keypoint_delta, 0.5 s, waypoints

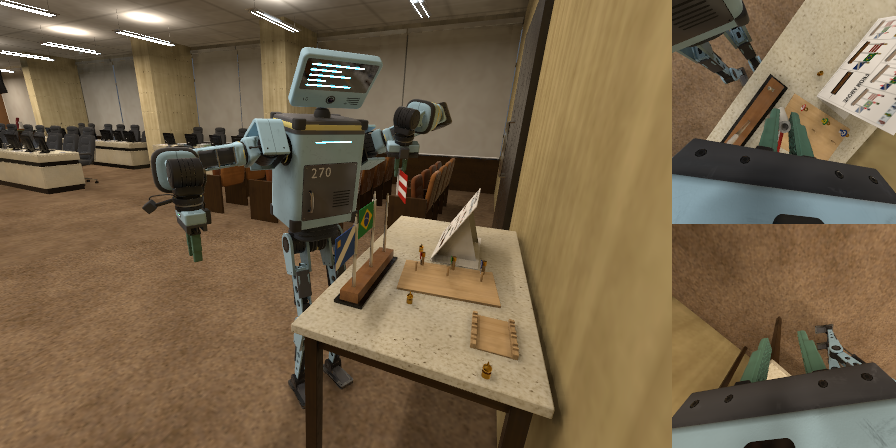R -356 330 754, 0 100 0, -59 0 81, 38. L 246 182 1212, 1 96 29, 100 -1 0, 14. Base. Camera 568, 1 31 95, 100 -2 0

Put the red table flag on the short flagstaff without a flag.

R500500500 L449483532524499484539499509 B500500500
